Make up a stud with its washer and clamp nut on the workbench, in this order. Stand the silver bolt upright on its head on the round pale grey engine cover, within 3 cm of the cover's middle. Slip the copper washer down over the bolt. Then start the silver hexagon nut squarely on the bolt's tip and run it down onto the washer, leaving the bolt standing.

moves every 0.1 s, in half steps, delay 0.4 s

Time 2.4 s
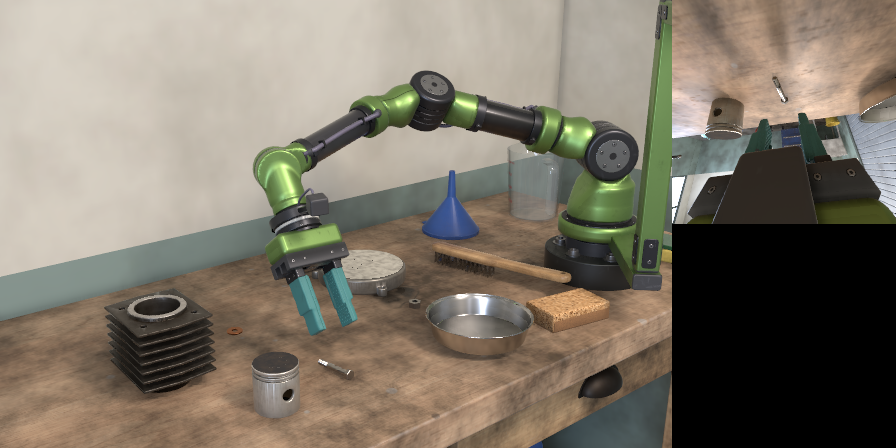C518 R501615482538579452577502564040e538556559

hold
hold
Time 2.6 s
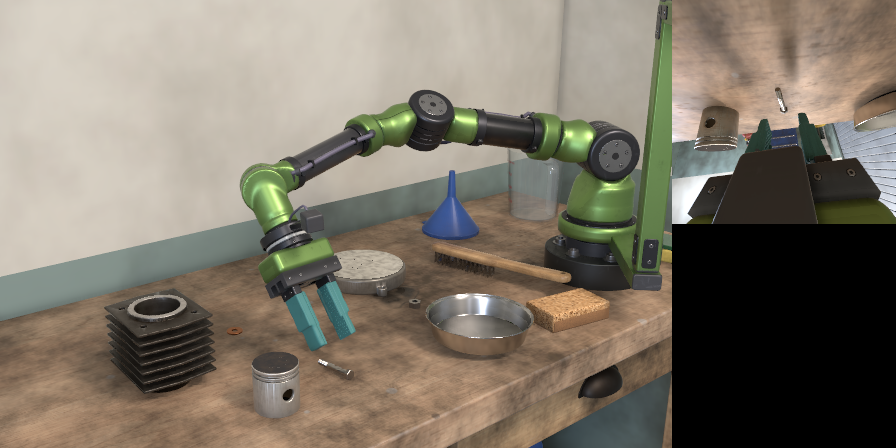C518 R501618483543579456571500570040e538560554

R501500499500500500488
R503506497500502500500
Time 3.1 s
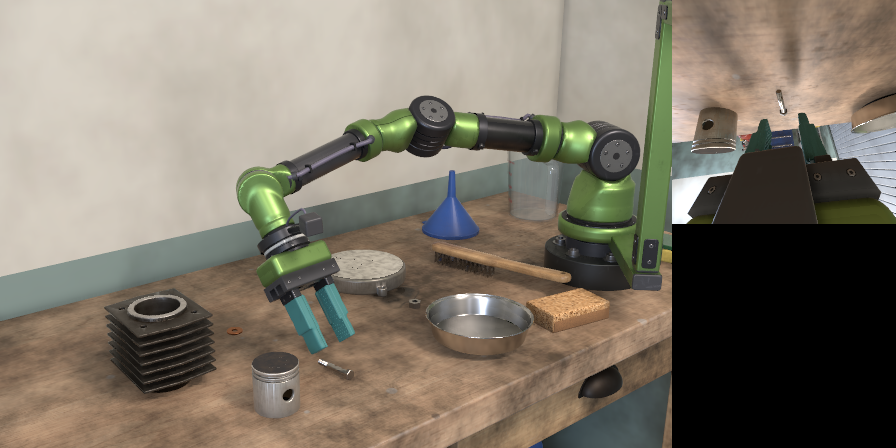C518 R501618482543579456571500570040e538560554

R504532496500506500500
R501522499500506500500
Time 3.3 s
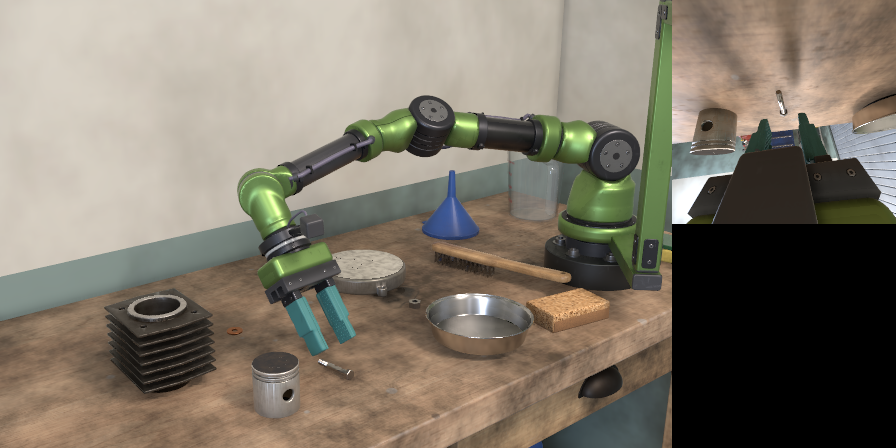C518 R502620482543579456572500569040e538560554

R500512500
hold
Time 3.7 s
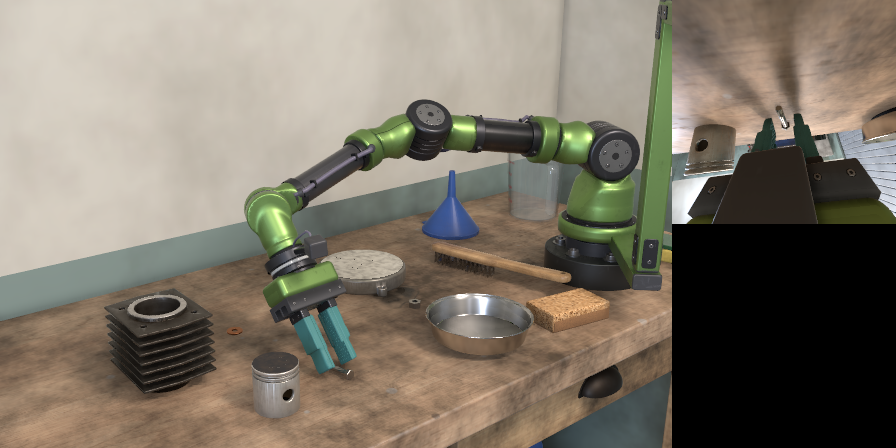C518 R502626481541579454575500566028e537562556

hold
hold
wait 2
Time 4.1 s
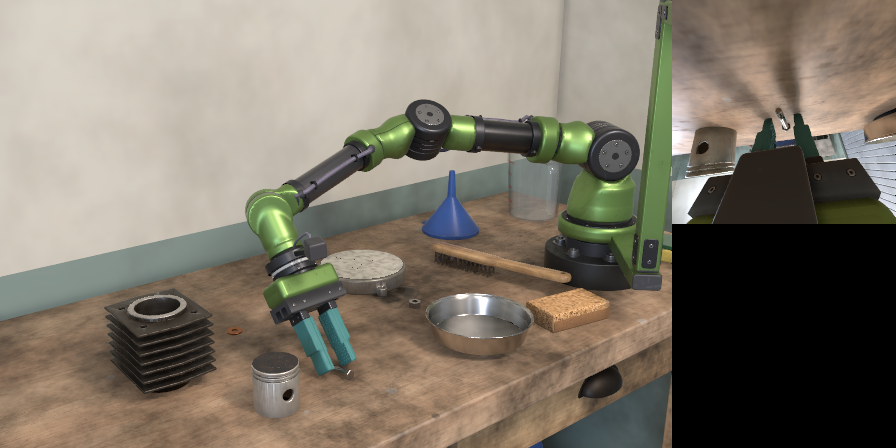C518 R502626481541579453575500566028e537562557

hold
hold
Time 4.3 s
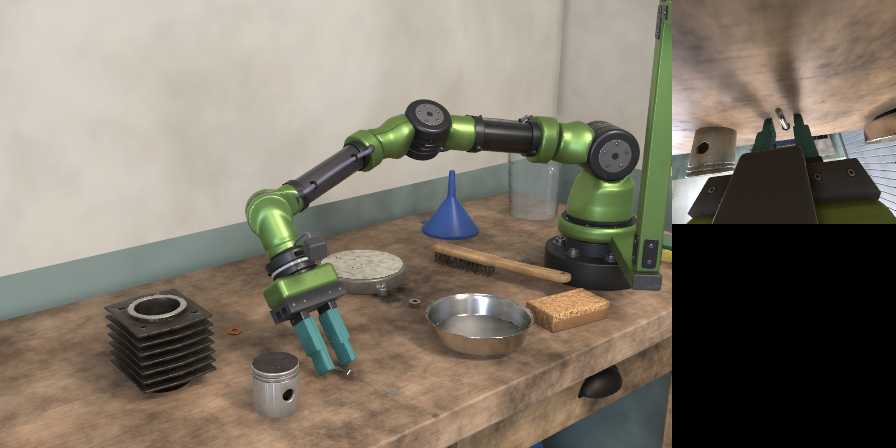C518 R502626481541578453576500566028e537562557

hold
hold
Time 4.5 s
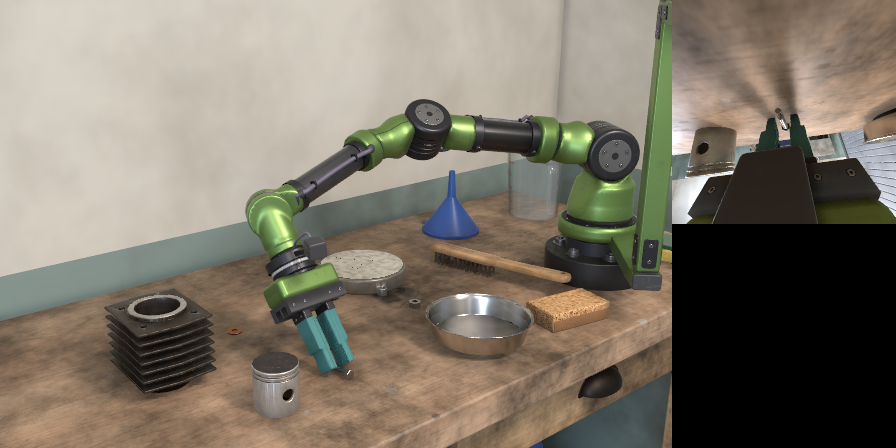C518 R502626481541578453576500565007e537562557

hold
R500498503509498508500
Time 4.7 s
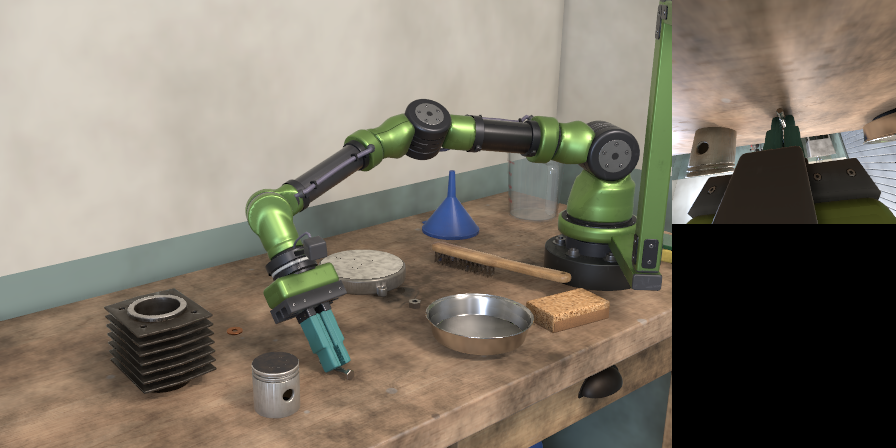C518 R502626481541578453576500566006e537562557

R499488510517498517500e507464501
R501470525524500521500e512440514
R502456544527500523500
R505458561527500523500
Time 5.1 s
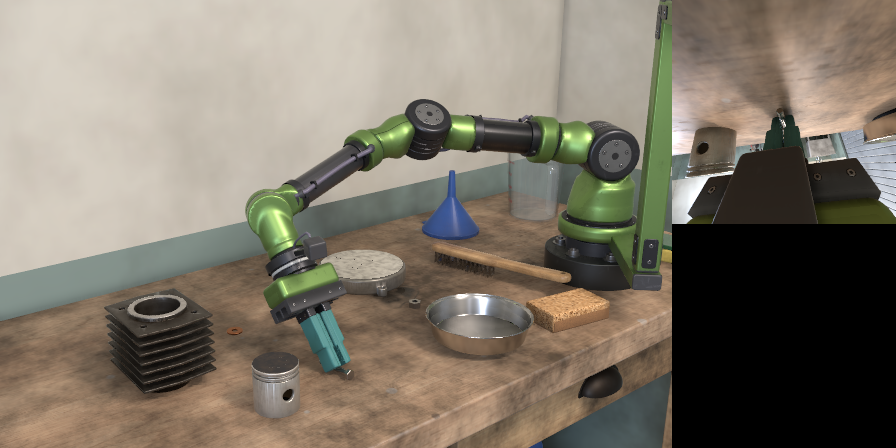C518 R503626482539580455575500566006e537561557

R510462568527500523500
R510468573527500523500
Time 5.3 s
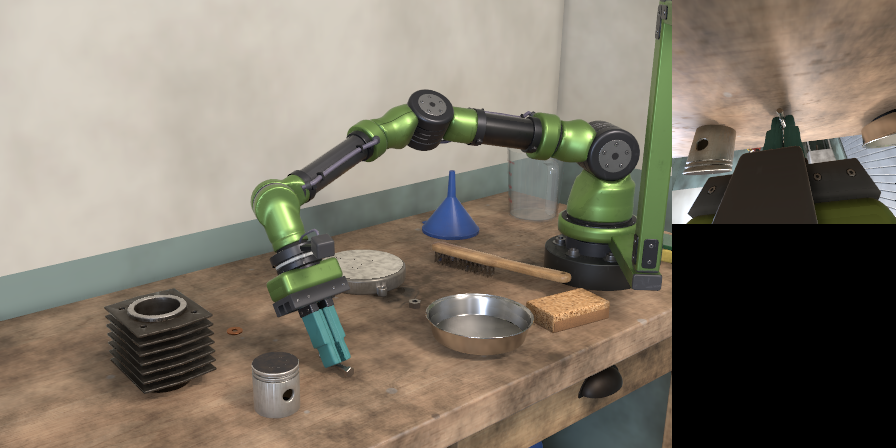C518 R503623484533587463575500566006e538555558

R509472575529500525500
R510476576530500523500
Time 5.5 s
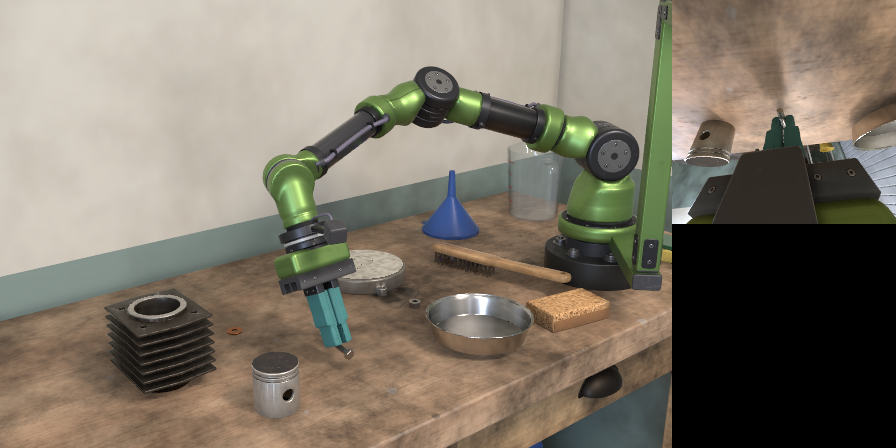C518 R503618490524593472575501566006e541545561

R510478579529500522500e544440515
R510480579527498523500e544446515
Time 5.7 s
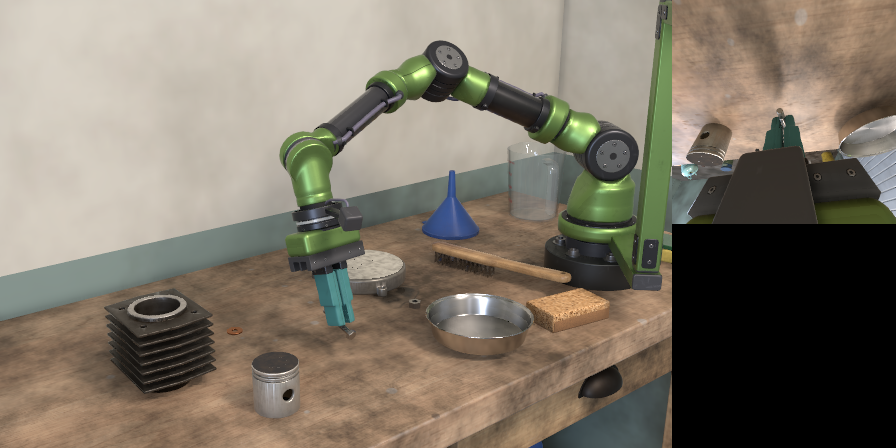C518 R504615498515597482575501566006e545536564

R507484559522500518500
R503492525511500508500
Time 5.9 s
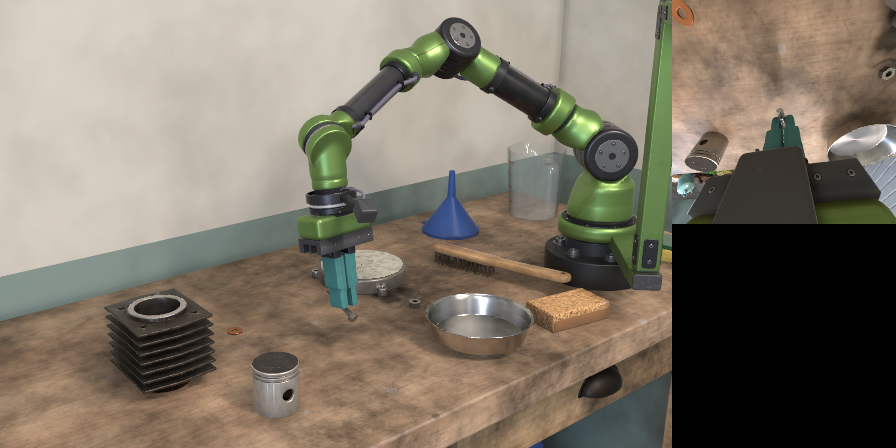C518 R505612507506600493575501566000e550528566

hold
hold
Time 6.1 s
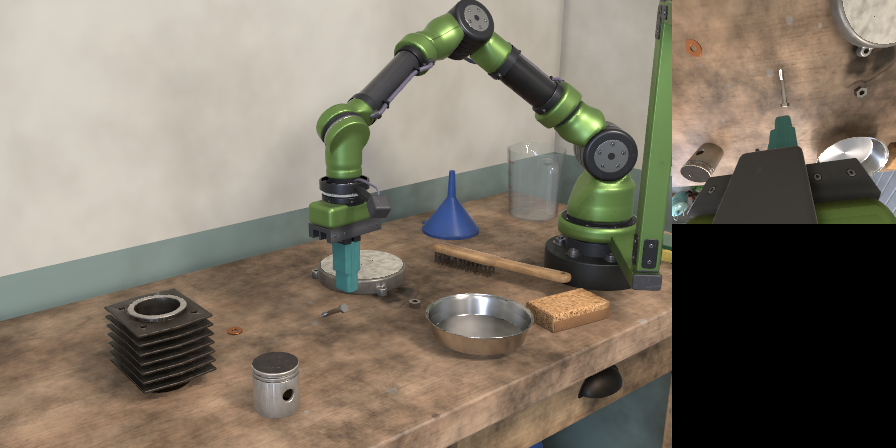C518 R506610516497600503575501566000e555522568

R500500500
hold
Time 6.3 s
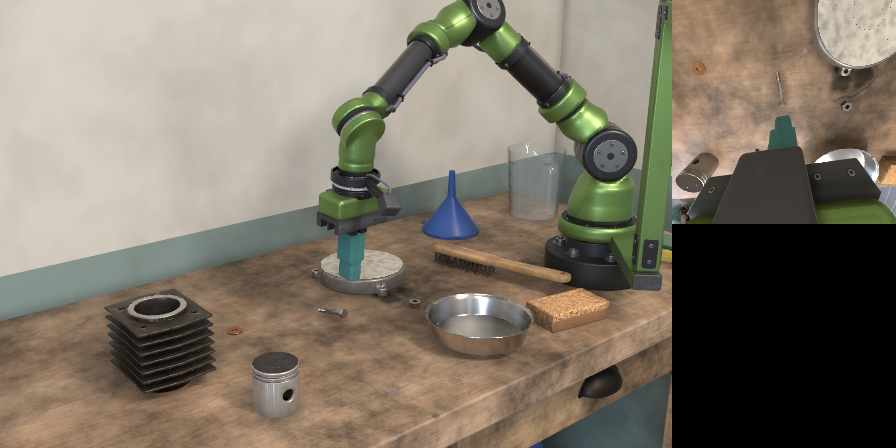C518 R507609519493599508575501566000e558519568

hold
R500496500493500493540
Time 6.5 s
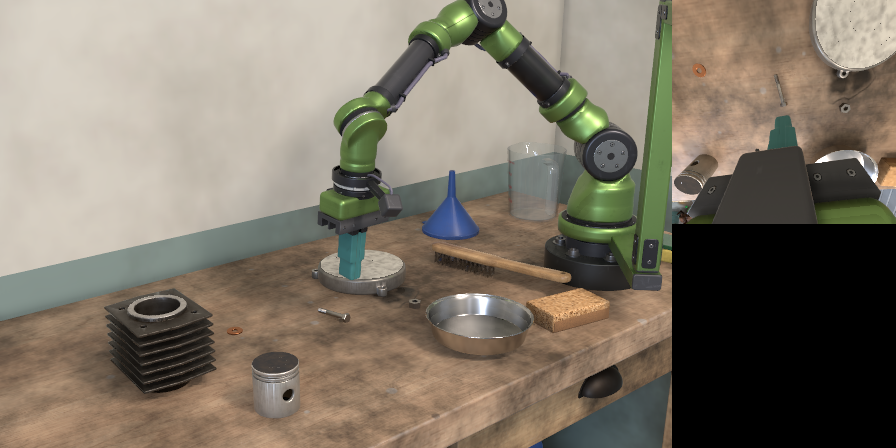C518 R507609519493599508575500566000e558519568

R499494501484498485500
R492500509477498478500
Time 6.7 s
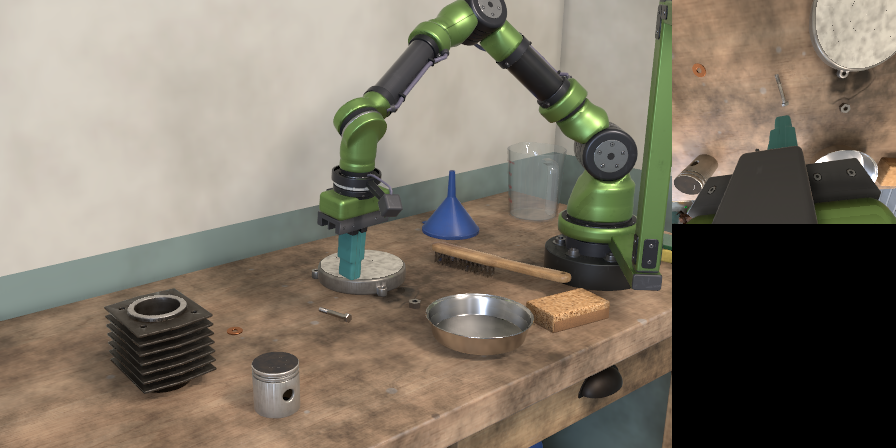C518 R507609519493599508575500566000e558519568

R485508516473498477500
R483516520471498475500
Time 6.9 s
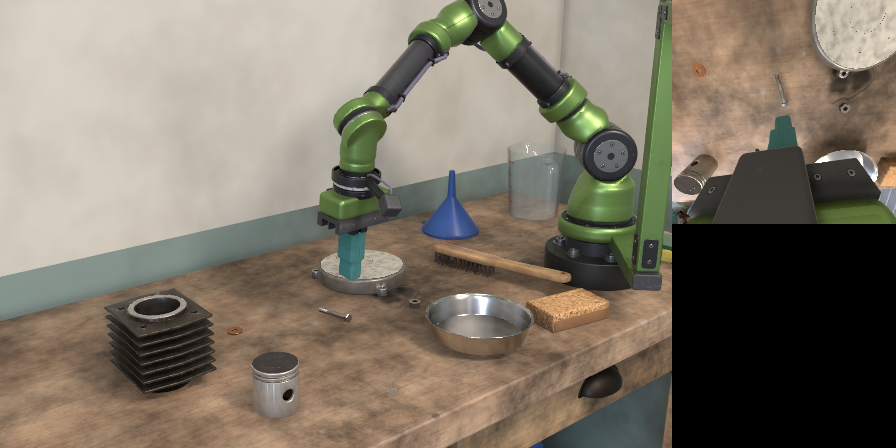C518 R507608519495600506575500566000e557520569

R483520520473496474500
R485522519473496474500
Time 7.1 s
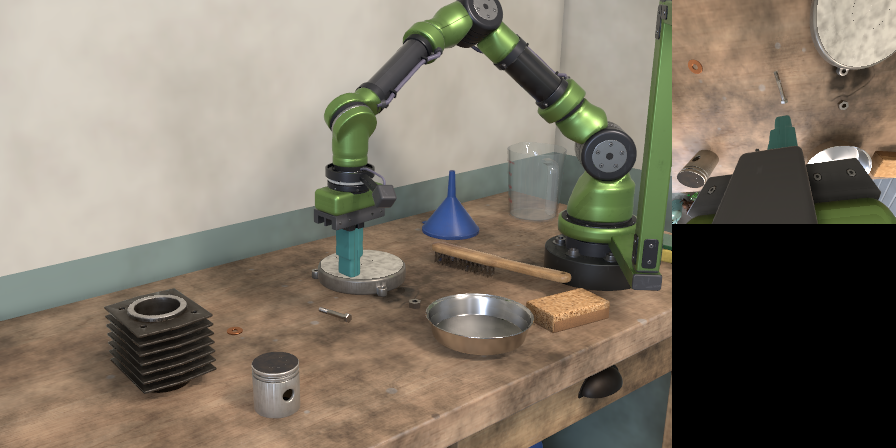C518 R506608520503600498574499567003e555522572

R485524519474498475500
R488526516474498475500
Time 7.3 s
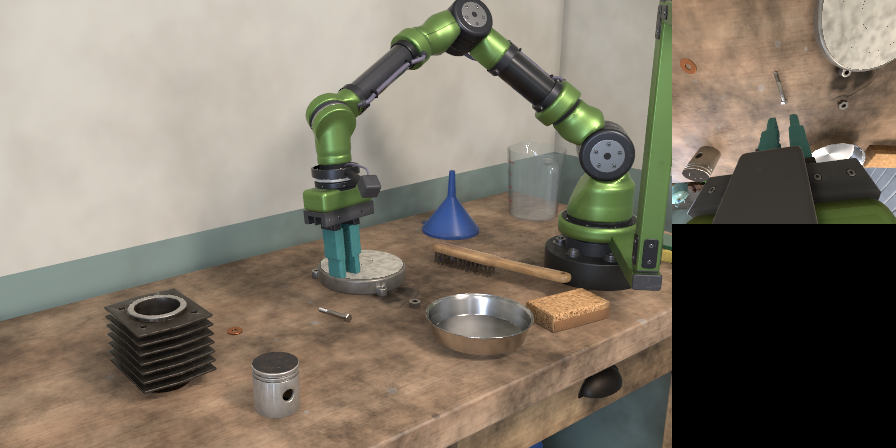C518 R504610522512598487574500568032e552526578

R490526510474498475500
R494520506477498478500
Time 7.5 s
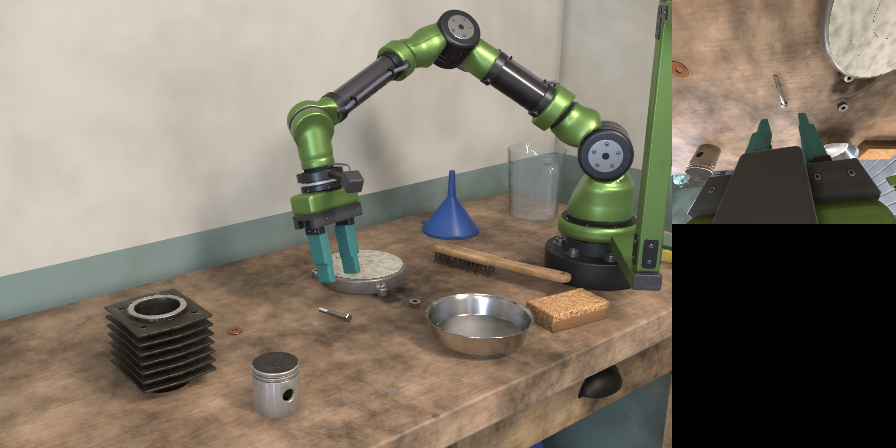C518 R503612524522595477572500569040e549533582

R499512501481498482500
R501506499488498489500
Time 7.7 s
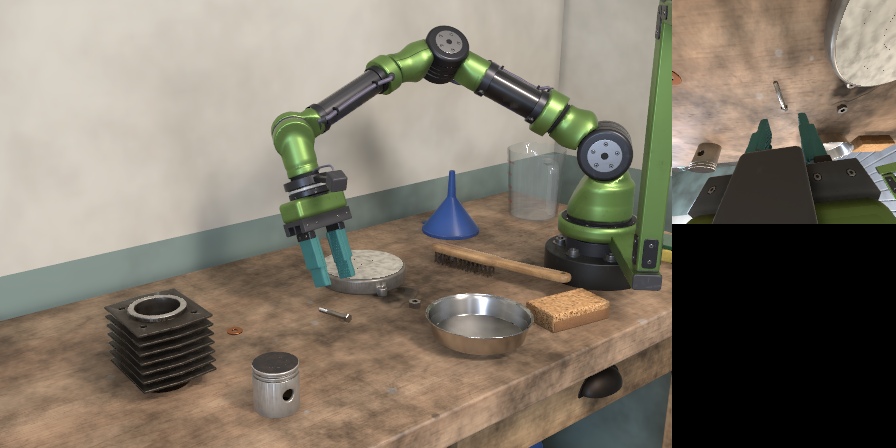C518 R501615526532589468572500569040e545540584

hold
hold
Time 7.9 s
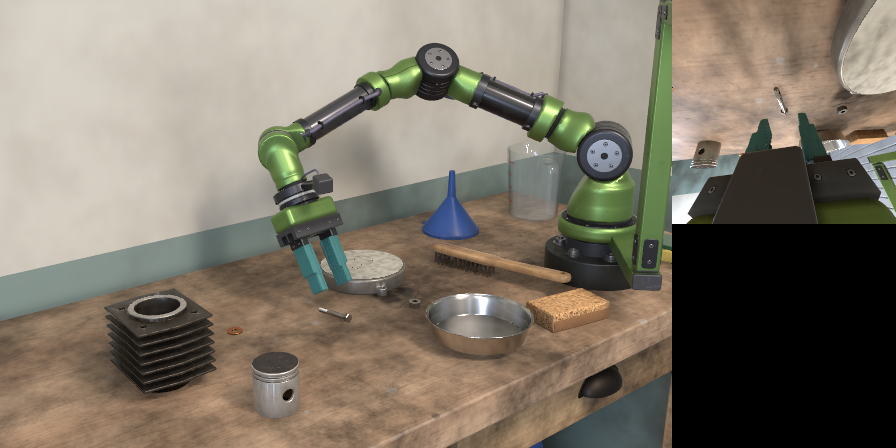C518 R500617527539583460571500570040e543546586

hold
R501506499501498501488
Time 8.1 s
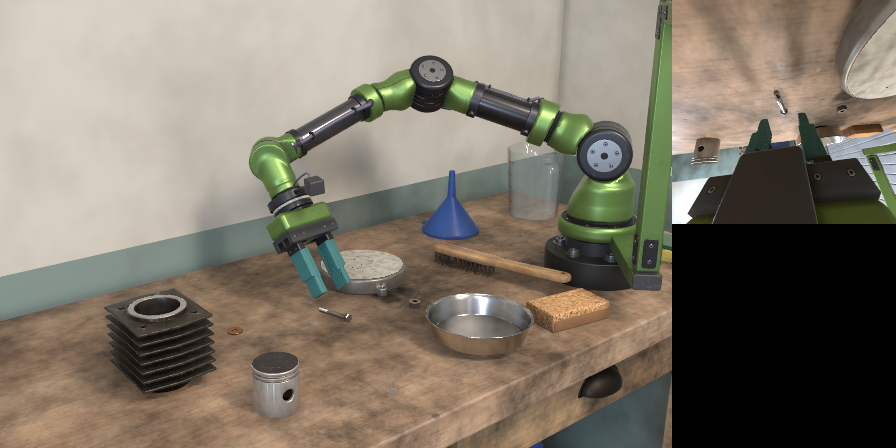C518 R500618527544579456571500571040e541549586

R504516496
R505528491500496500500e493520499
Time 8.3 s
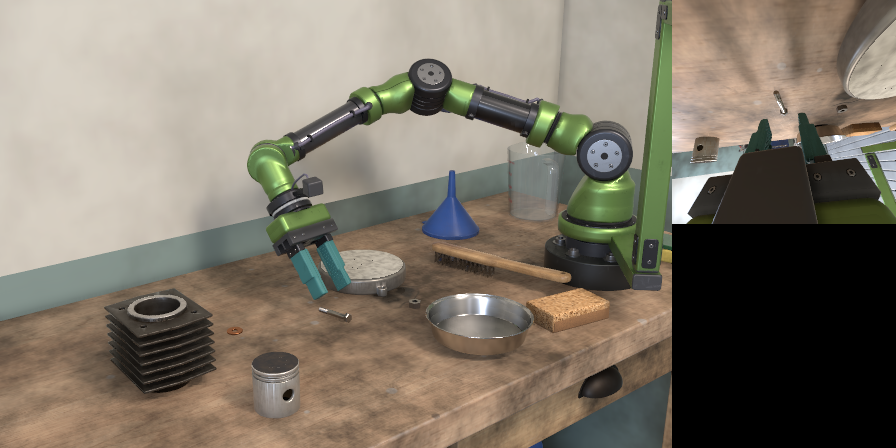C518 R501618526544579456571500571040e541550586

R507536490500494500500
R505530491500494500500
R503520497500494500500
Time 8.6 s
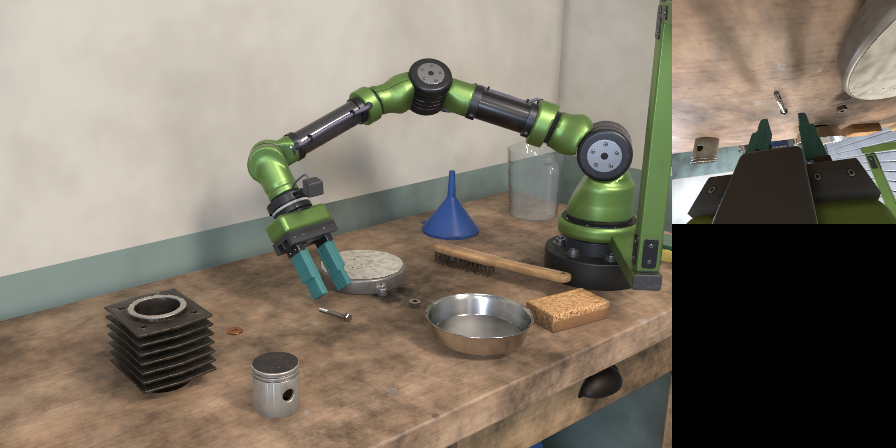C518 R501619526544579457570500571040e541550585

R500510500
hold
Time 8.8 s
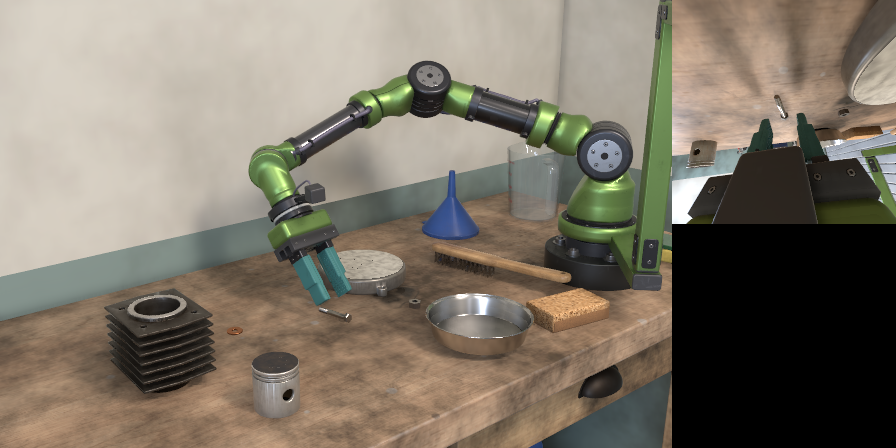C518 R501623525545579458569500573028e540553585

R500502500
hold
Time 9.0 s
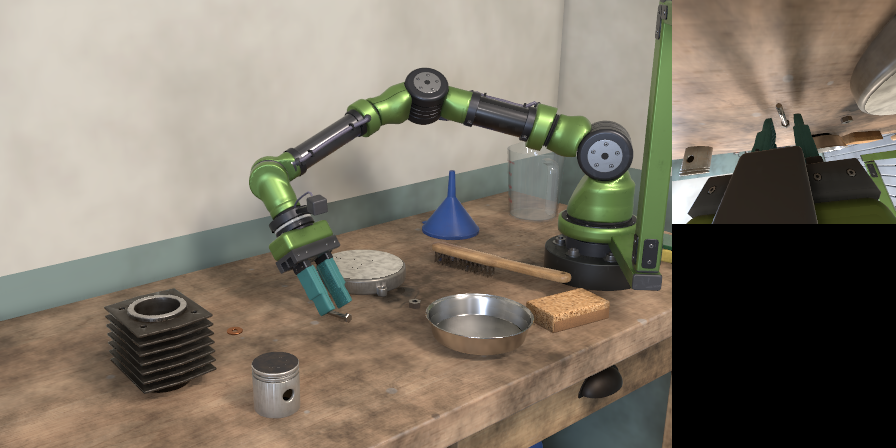C518 R502625524546579459567500574028e539554584

R500502500501500501472
hold
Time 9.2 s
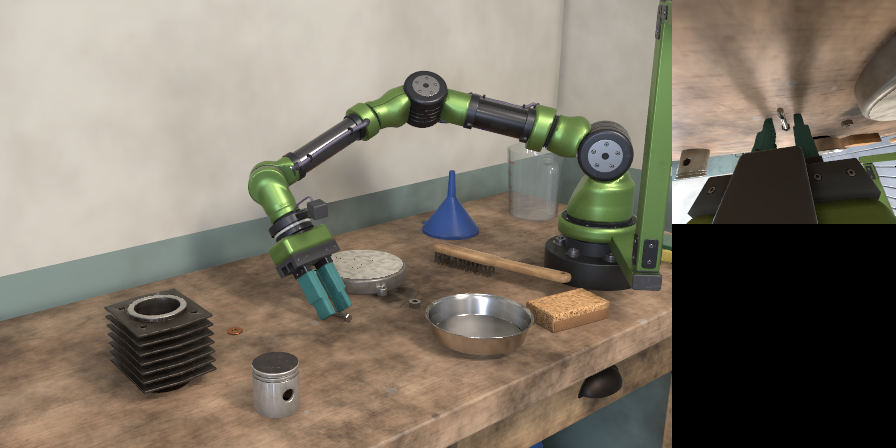C518 R502626525546579459566500575028e539555584

hold
hold
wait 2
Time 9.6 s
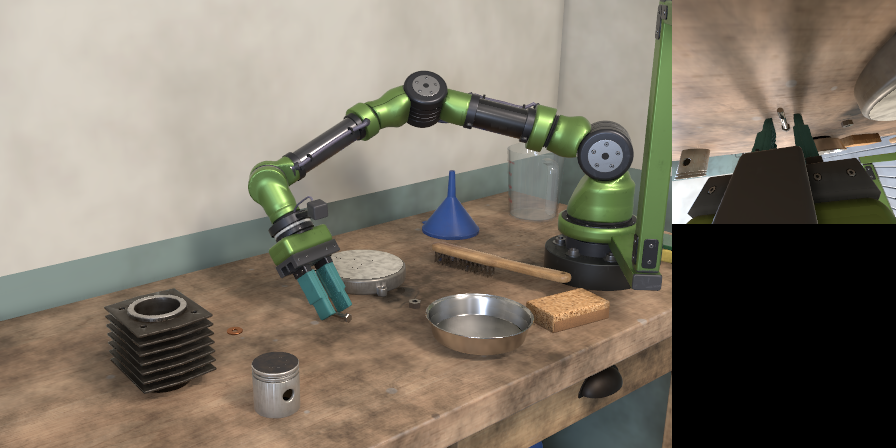C518 R502626525546579460566500575028e539554584

hold
hold
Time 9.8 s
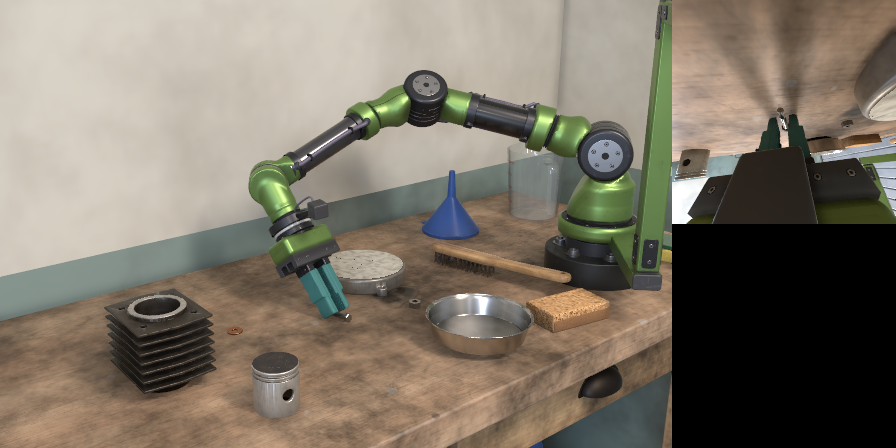C518 R502626525546579460566500575007e539554584

R499498501507502507500
R497492506516502515500
R497480509520502522500
R497468511525502526500
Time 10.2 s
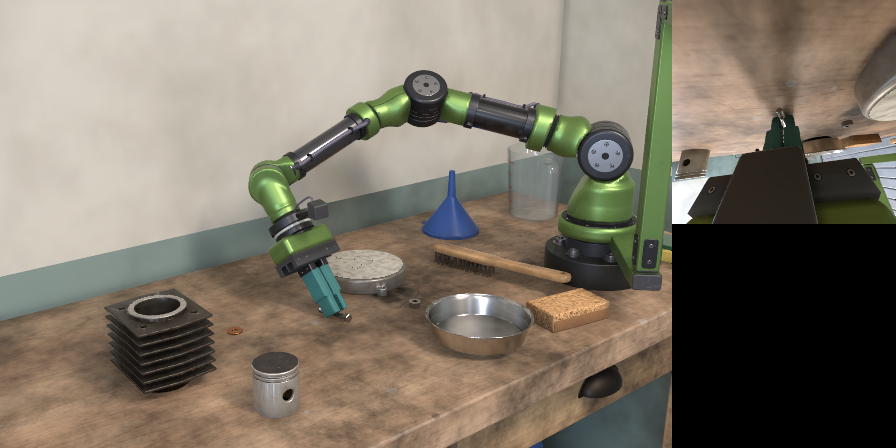C518 R502626525546579460566500575006e539554584

R500464517527502526500
R503464523526502525500
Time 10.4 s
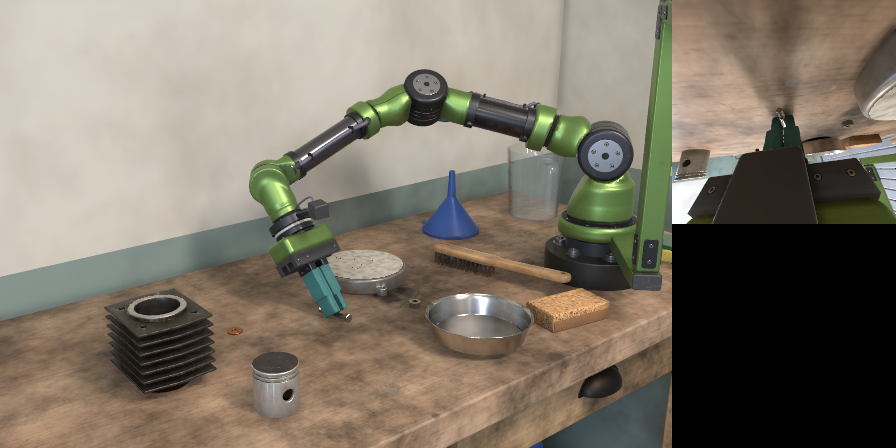C518 R502626525542582463567499574006e541550584

R506466528526502525500e537436496
R506468531526502525500
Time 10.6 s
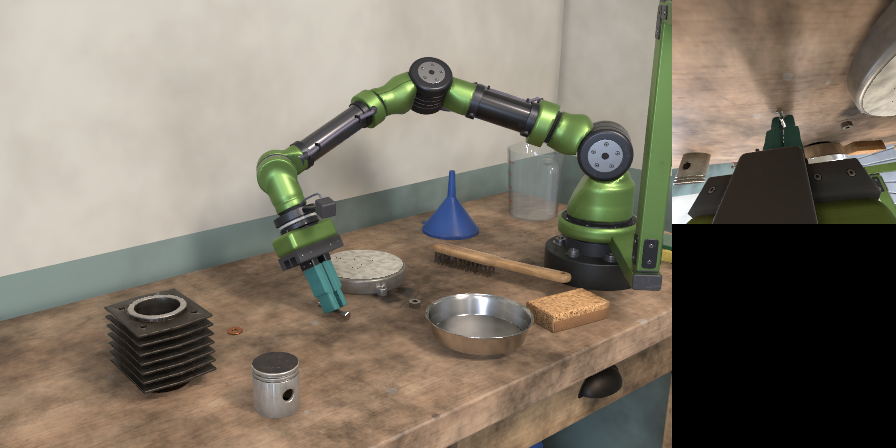C518 R501623526534589469567499574006e543543583

R509470534526502525500
R512474537527502526500
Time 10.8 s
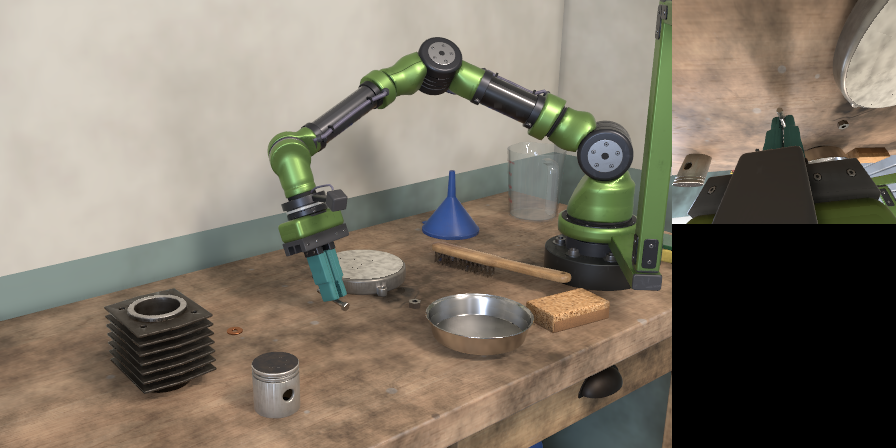C518 R502619528525595479568499573006e547535582

R512478539527502526500
R514480541526502525500
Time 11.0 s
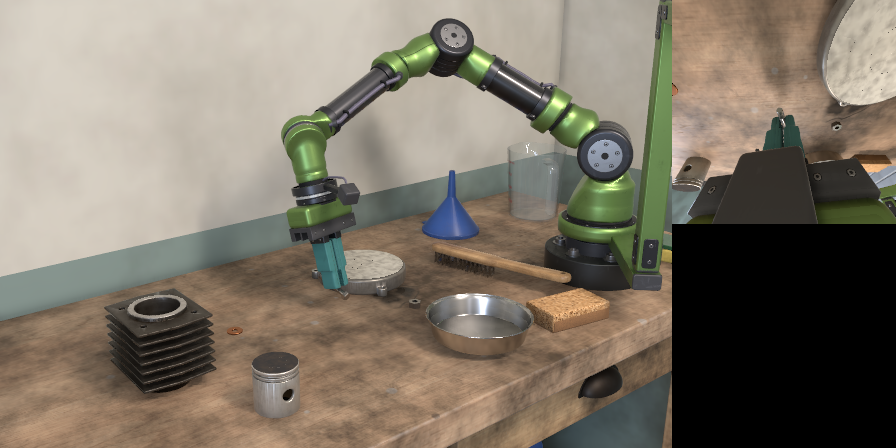C518 R502616531515598488569498572006e552528582

R515484542526502525500
R515486542526502525500
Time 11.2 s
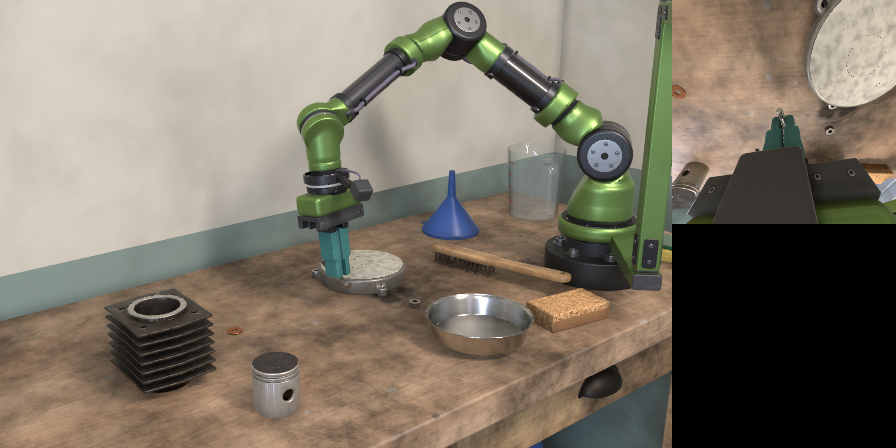C518 R503612535505600498570498572006e557521580

R514488544526502525500
R514490544527502526500e536474479
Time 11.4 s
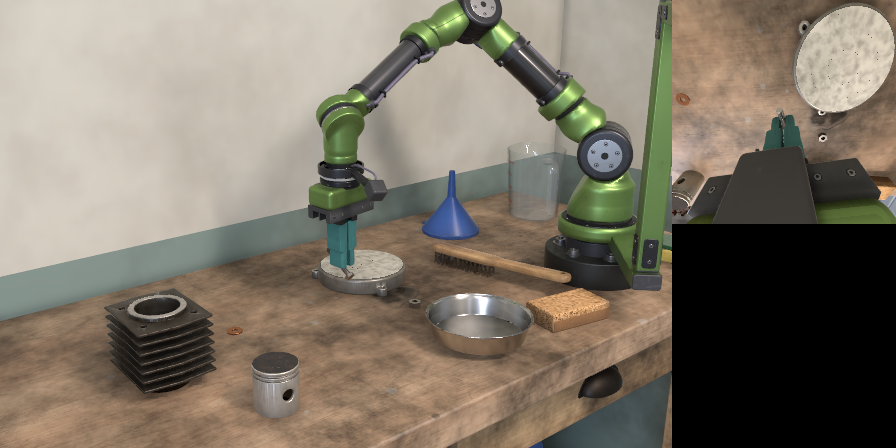C518 R505610539495600508571498571006e562516578

R516494544527502526500
R516496544526502525500
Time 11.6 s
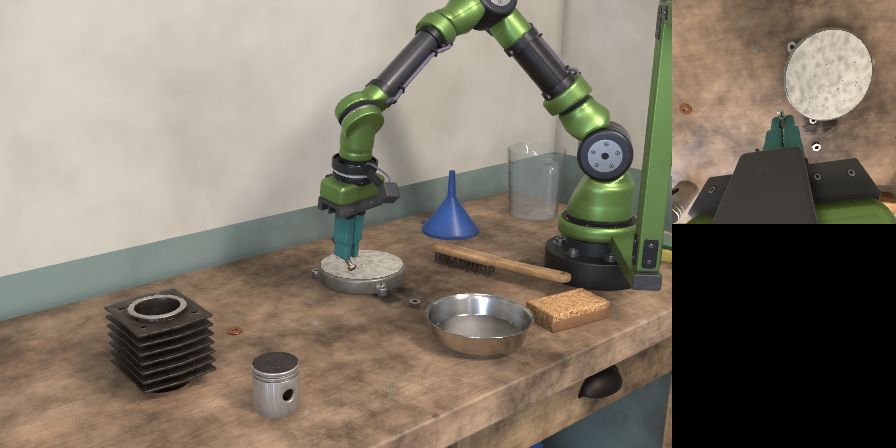C518 R506609544486597518571498570006e568511575

R515500542526502525500
R516506541527504526500
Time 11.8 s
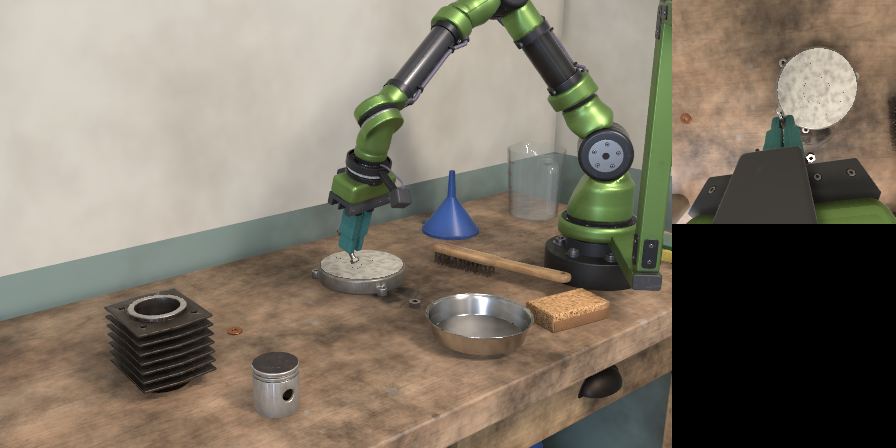C518 R508607549476593528572498569006e572508573

R515514536526504528500
R511518529525502526500
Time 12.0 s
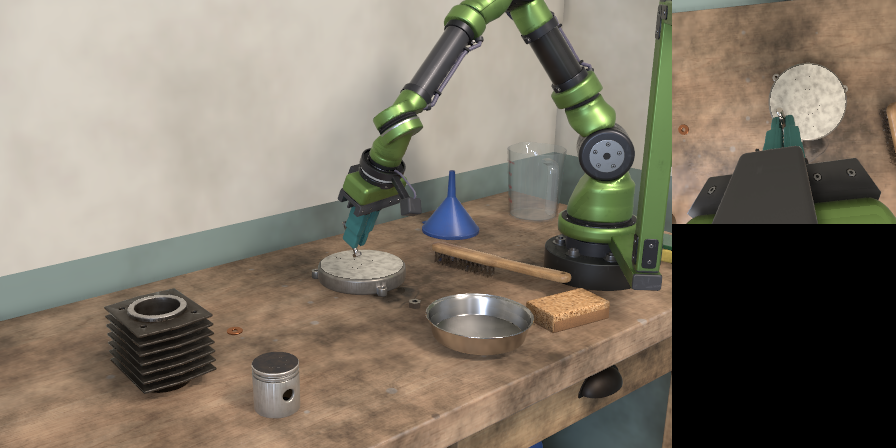C518 R510607554467587537573498569006e575506571

R503516520523502522500
R500510508519502518500
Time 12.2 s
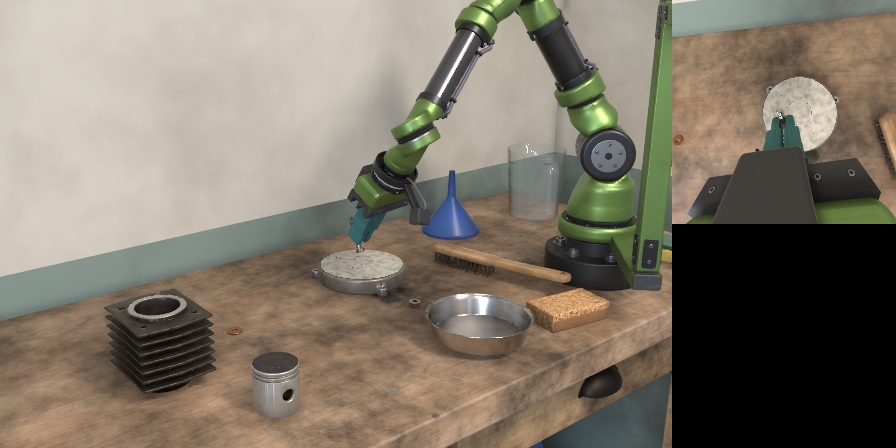C518 R511607559460579546573498568006e575506568

R500504503512500511500
R500502500
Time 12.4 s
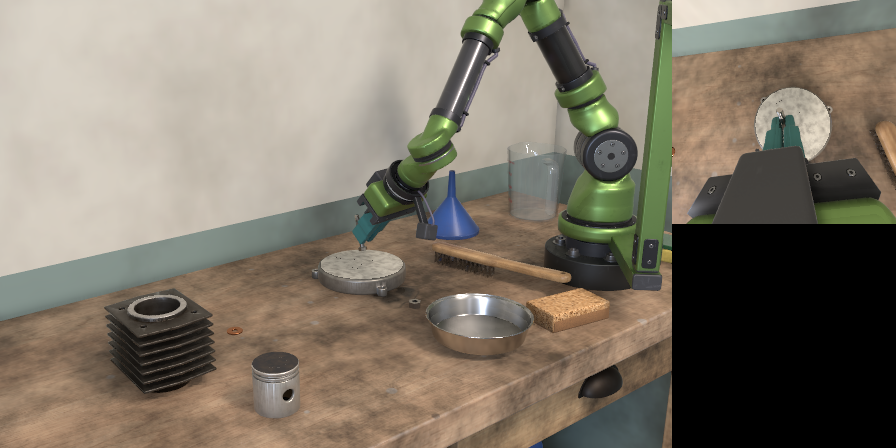C518 R513609563453570554574499567006e573508565

hold
hold
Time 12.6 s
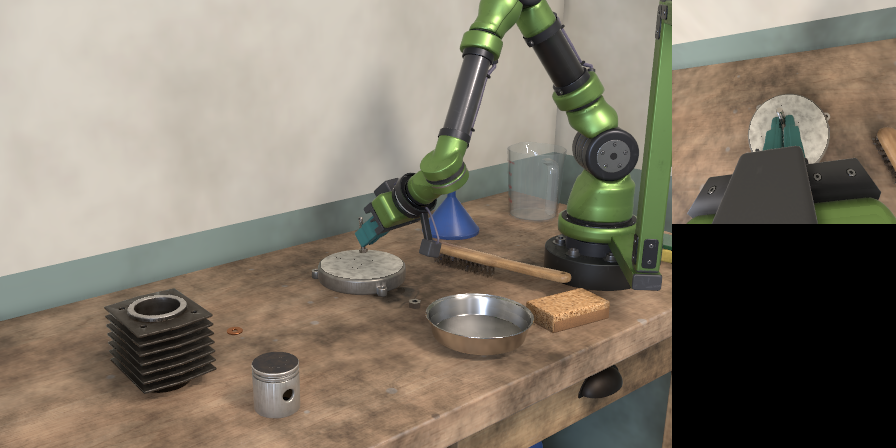C518 R513610564448561559575500566006e569510562

R499504501
R499508501
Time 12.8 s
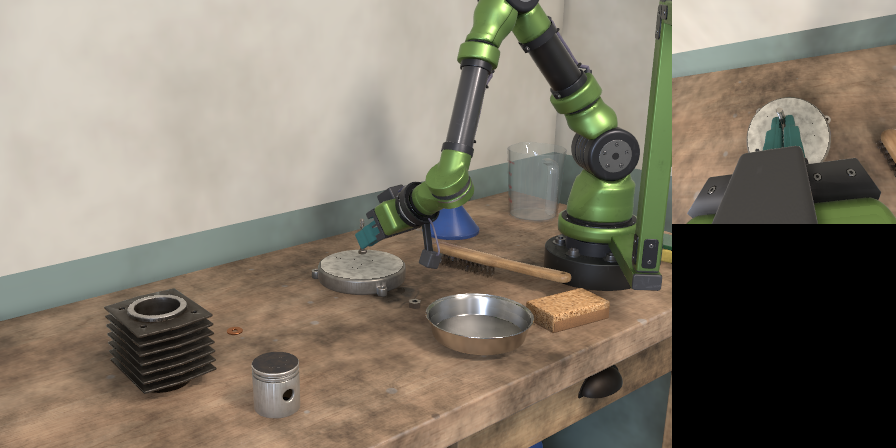C518 R513611564445557561575500567006e568511561

R500516500
R500522500
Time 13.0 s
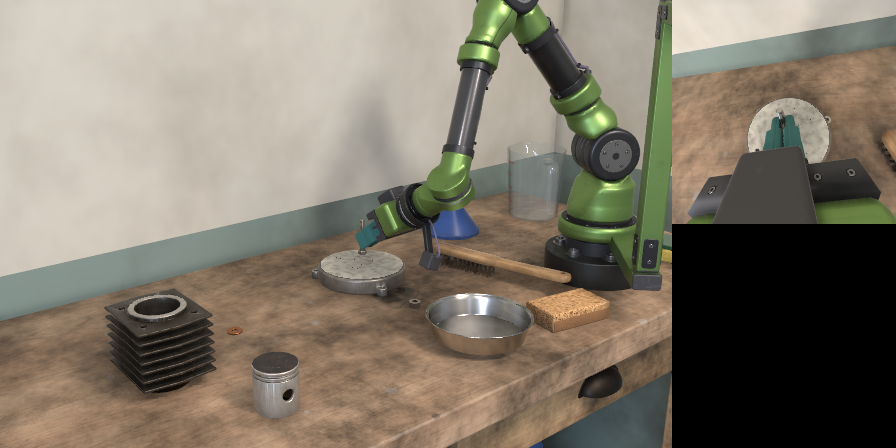C518 R513611564446557561575500566006e568511561

R500518500
R500512500
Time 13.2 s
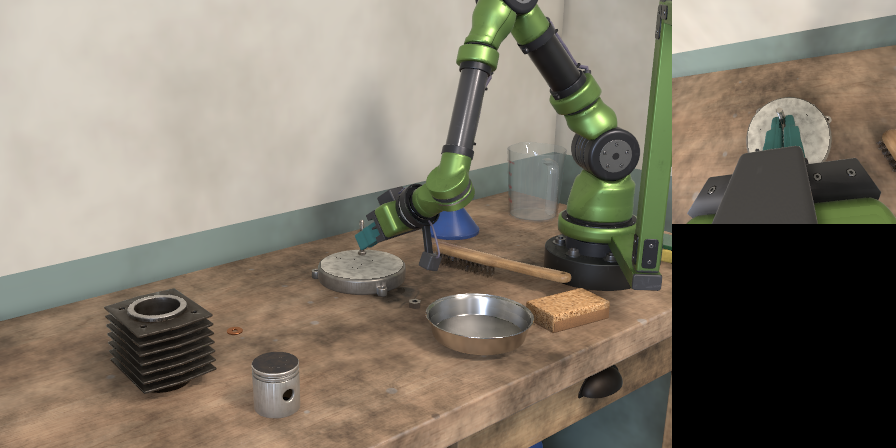C518 R513612564446557561575500566006e568511561

R499506499499500499500
R499504499499500499500
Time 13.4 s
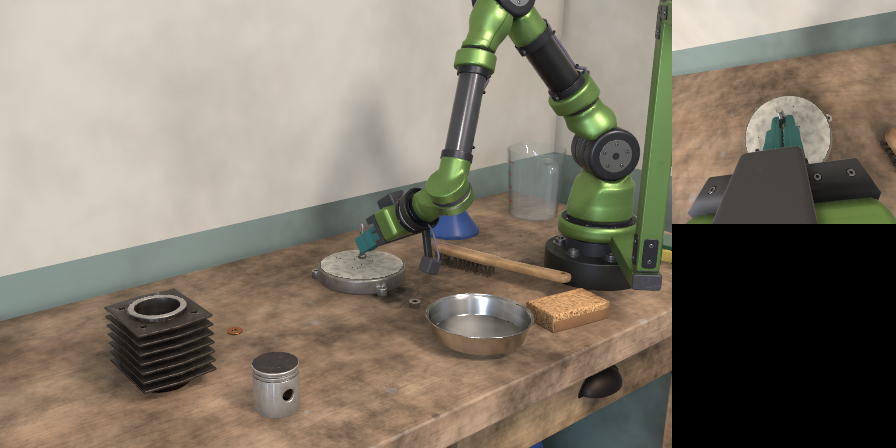C518 R513614564446557561575500566006e566513560

hold
hold
